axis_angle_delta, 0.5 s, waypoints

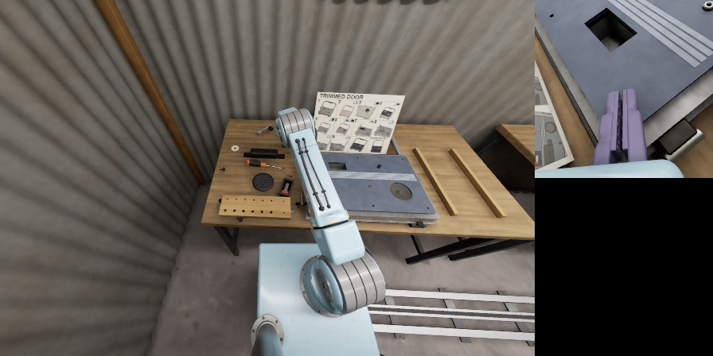R 604 -37 97, -46 -75 -47, -84 53 -2, 2. Base. Head 0 55. Camera 8 185 742, 58 0 -82, 0 -100 0

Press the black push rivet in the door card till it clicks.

position: -0.2 1.3 1.0; rotation: 0.83 -0.04 0.55 2.8; gripper: 1.2
